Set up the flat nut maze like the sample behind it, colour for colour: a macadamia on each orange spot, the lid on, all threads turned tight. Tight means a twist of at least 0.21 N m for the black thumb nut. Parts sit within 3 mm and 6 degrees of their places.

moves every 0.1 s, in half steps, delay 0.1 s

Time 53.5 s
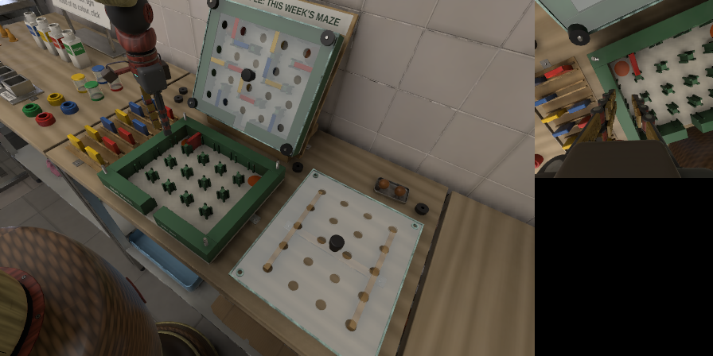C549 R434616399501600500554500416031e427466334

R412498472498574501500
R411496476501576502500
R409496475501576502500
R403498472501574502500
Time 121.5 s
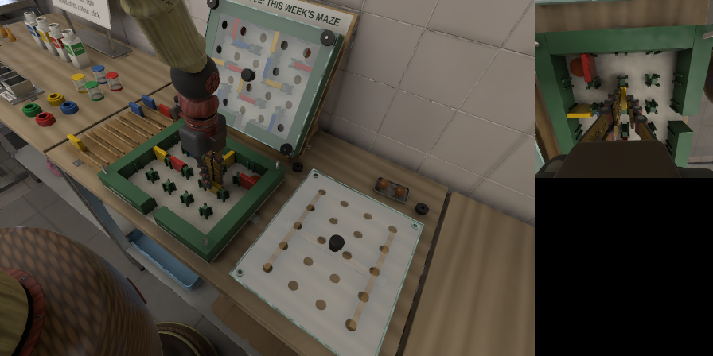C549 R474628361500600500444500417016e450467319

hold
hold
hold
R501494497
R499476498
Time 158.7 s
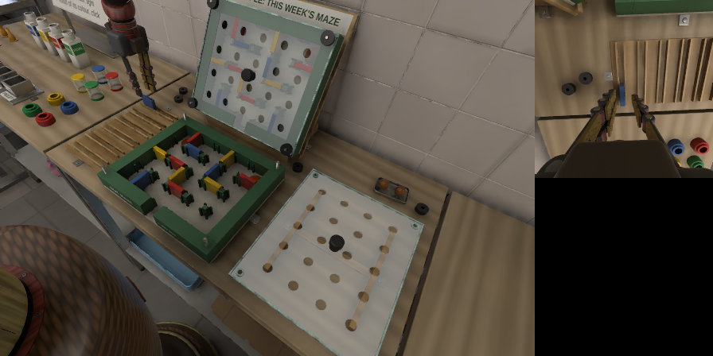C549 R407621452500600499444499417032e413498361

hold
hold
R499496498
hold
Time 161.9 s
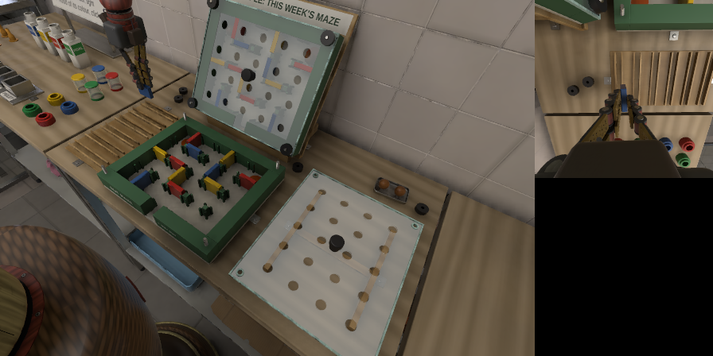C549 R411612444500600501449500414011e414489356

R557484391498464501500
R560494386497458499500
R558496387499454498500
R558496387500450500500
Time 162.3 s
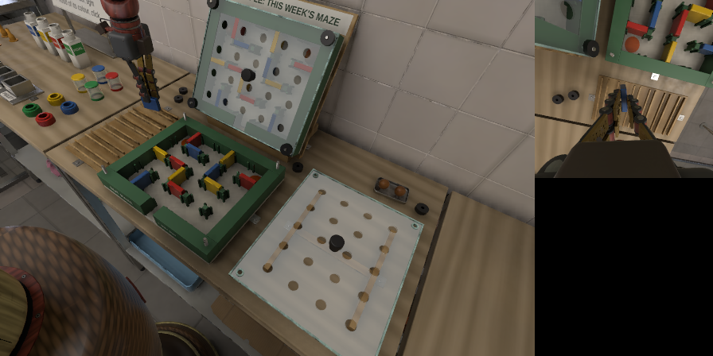C549 R423610421500600501474501403011e420474342

R560496386498448501500
R560496386497446499500
R560496386497446499500
R560496386497446499500
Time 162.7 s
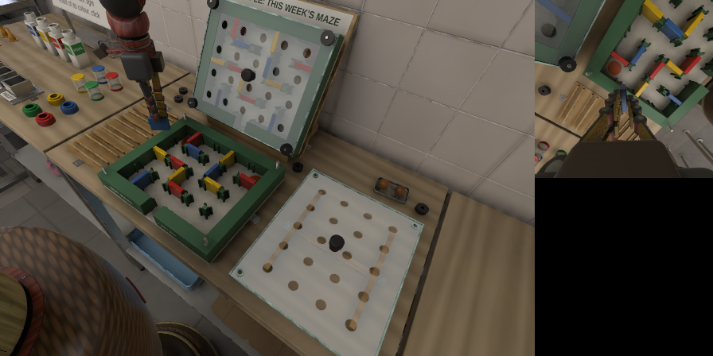C549 R436609398500600501512501401011e426465329

R560496386497446499500
R560496386497448499500
R560498386500450500500
R560498386500450500500
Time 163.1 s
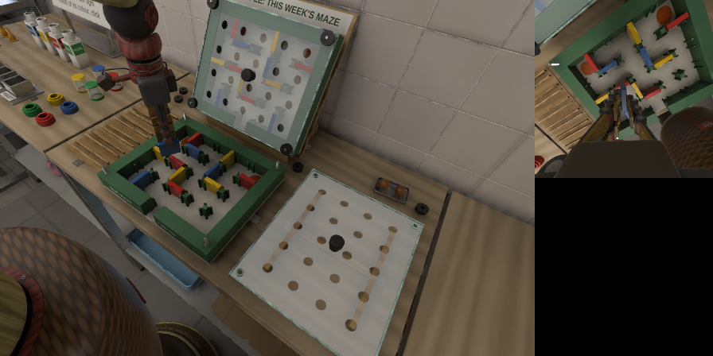C549 R449609374500600500549501413011e431458315

R560496386497452499500
R559498390497458499500
R554502394497464499500
R547506409499472498500
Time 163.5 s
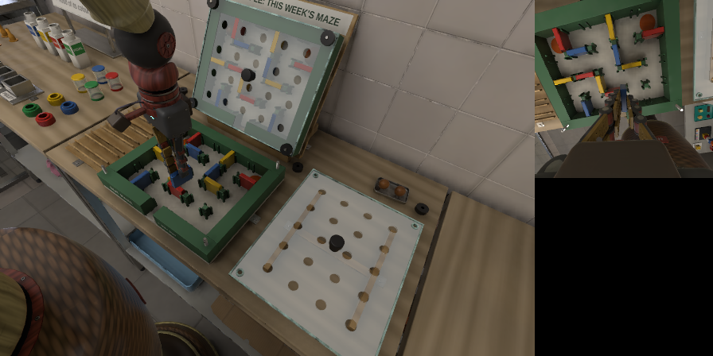C549 R461610351499600501574501433011e436453302

R538510427499478498500
R526518453497488499500
R514520474
R507514489
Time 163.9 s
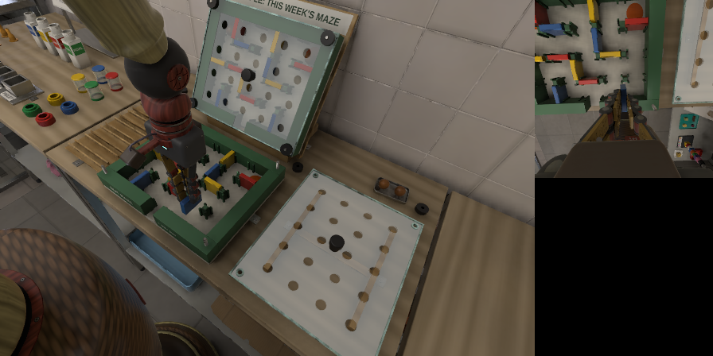C549 R468613338499600500583501444011e440453296

hold
hold
hold
hold
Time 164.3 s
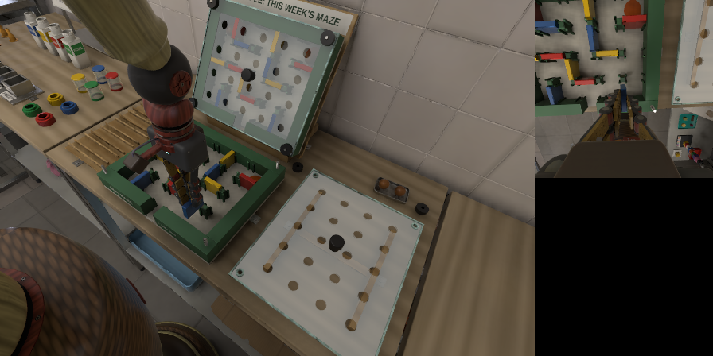C549 R468614337500600500583500444011e441454297

hold
hold
hold
hold
R499498498
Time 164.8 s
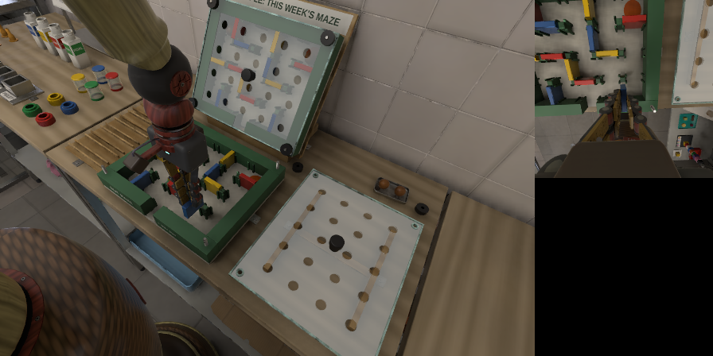C549 R468615337500600500583500444011e441454297

hold
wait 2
R499500498498498494500
R497502499499498490500
R496502499499500492500
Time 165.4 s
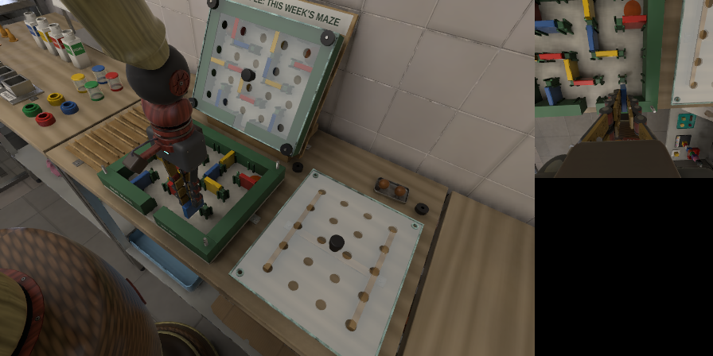C549 R468615338502600499583497444011e441454298

R497504497
R501510496
R501516496
R501516496
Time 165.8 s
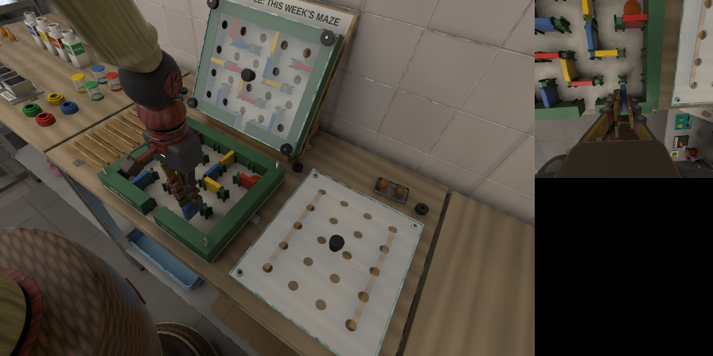C549 R468617338505600499583495444011e440455299

R499514496
R498516494
R498520494
R499524496
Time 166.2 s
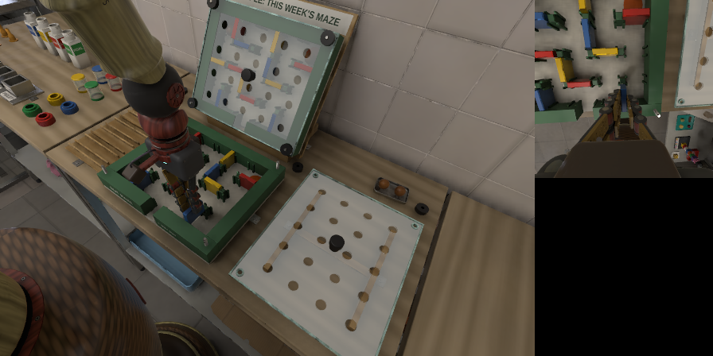C549 R467621337505600499583496444011e442457301

R501526496
R501524496
R499518496
R499510496
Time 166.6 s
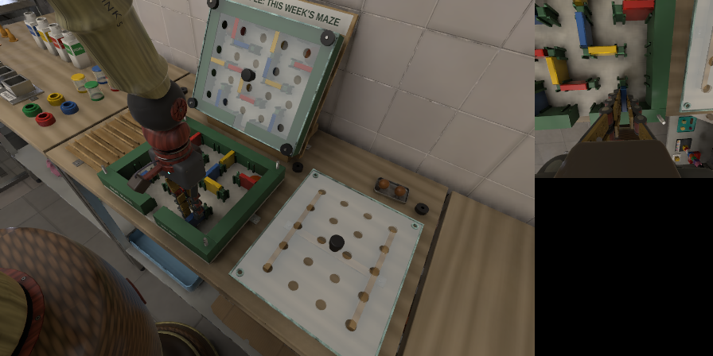C549 R467627337505600499583496444011e444461305

R499502496
hold
hold
R499496496500500500523
hold
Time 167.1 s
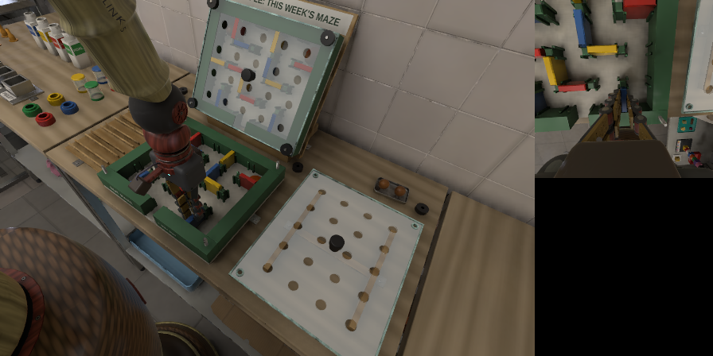C549 R467628337505600499583496444011e445462306

hold
hold
hold
hold
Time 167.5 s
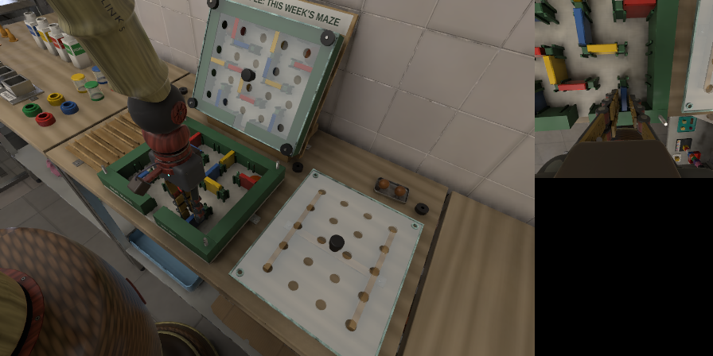C549 R467628337505600499583496444024e445462306

hold
R501498497
R501488497
R504470499
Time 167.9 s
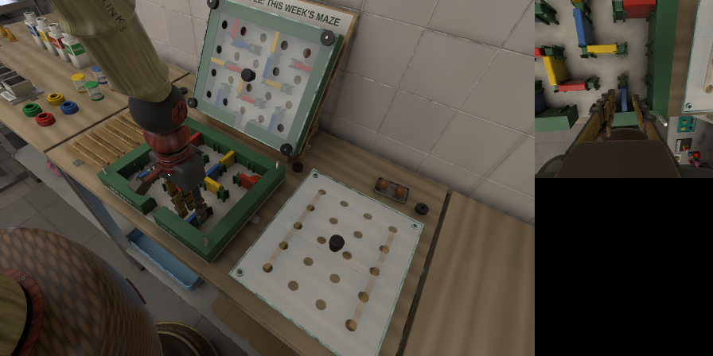C549 R467628337505600499583496444035e445462306

R520458503500504500500
R548460511500512500500
R581472518501522502500
R609484527501532502500
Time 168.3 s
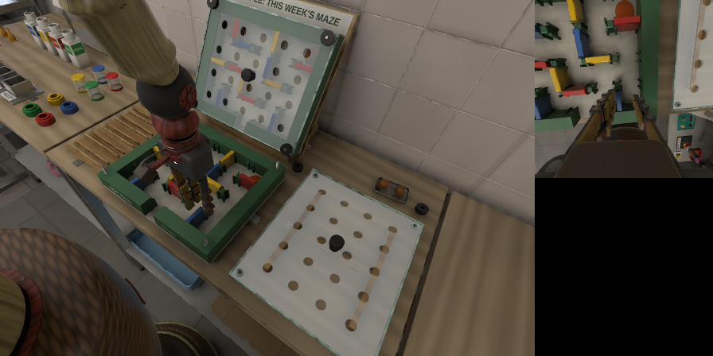C549 R474621339505600499579496439035e445459303

R623494531500542500500
R628496532500548500500
R627496530500552500500
R624496528500556500500
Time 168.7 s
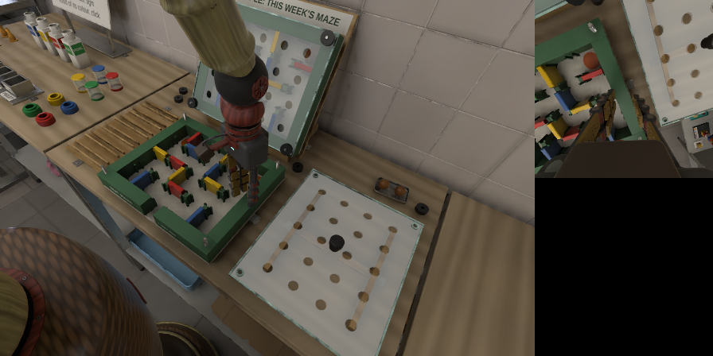C549 R500620346502600498557497418035e457463306

R625498530501558497500
R628498532501560497500
R628498532501562497500
R628498532501562497500
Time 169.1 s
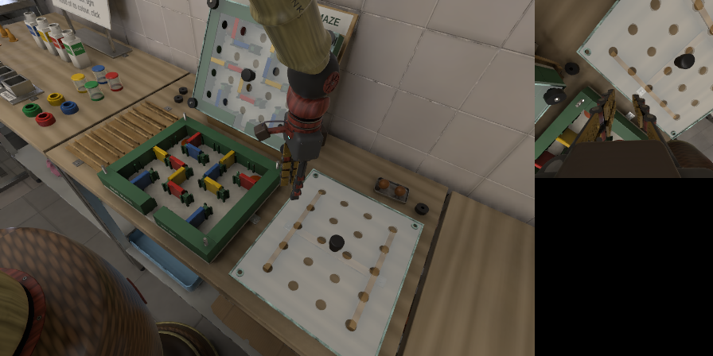C549 R527619354500600497517497402035e472471310

R625498530501560497500
R626496532501558497500
R624496533503556497500
R624498533503554497500
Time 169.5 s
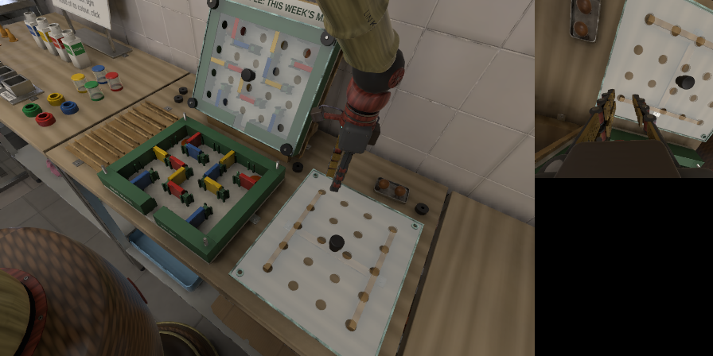C549 R554619361499600498474498404035e487483313

R623500531501552497500
R621504532501546497500
R606514531503538497500
R584524523503530497500
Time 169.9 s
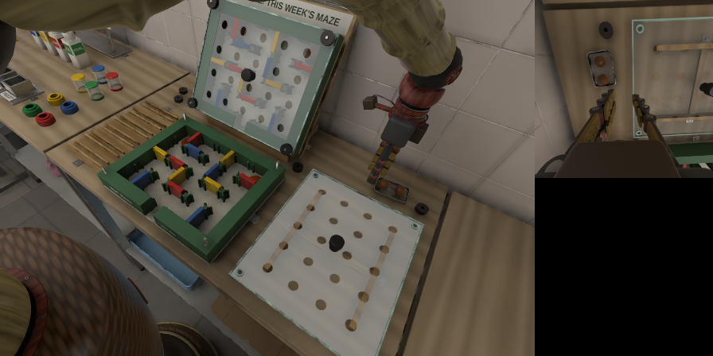C549 R581620368498600499441498419035e501501317

R556530514501520496500
R529530509501510496500
R506522504
R496508501
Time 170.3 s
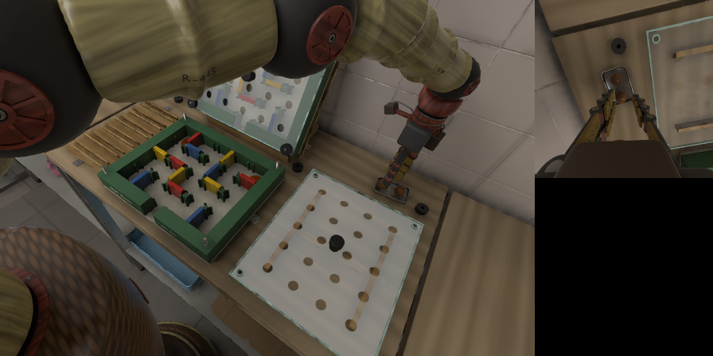C549 R592627371499600500431499427035e509519319

hold
hold
hold
R498498501
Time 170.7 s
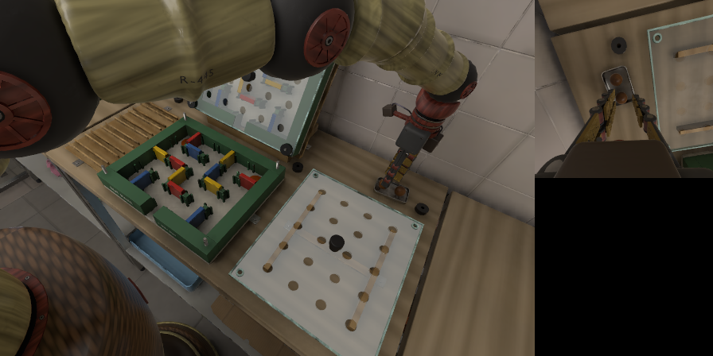C549 R592628371500600500431500427035e509519319

hold
hold
hold
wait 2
R496496499
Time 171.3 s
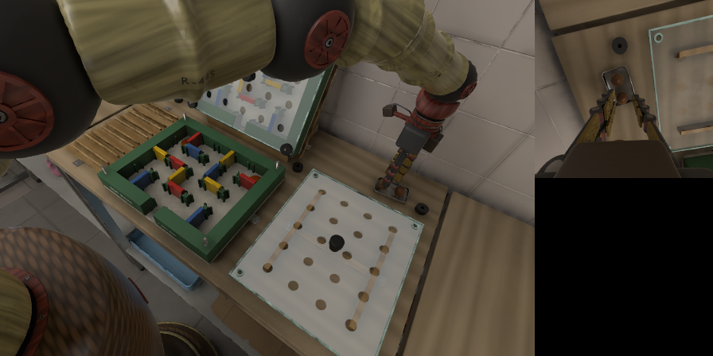C549 R592628371500600500432500427035e509520319

R494496500
R492494501
hold
hold
hold
